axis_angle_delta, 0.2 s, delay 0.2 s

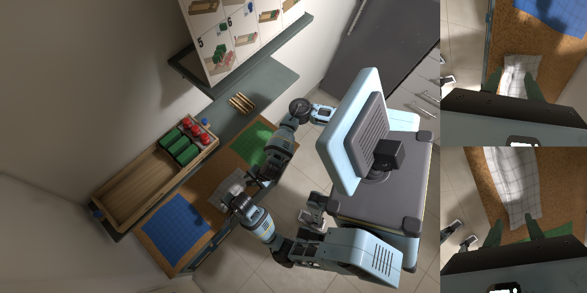R 494 51 780, 38 7 -92, 89 -32 33, 47. L 545 212 778, 35 -2 -94, 89 -31 34, 47. Base. Camera 415 452 1978, 22 -38 -90, -90 -43 -4

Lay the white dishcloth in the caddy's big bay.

right position: 0.6 -0.1 -0.6; rotation: 0.47 0.89 0.01 3.3
left position: 0.4 0.0 -0.5; rotation: 0.34 0.94 0.00 3.3
base: 0.0 0.0 0.0
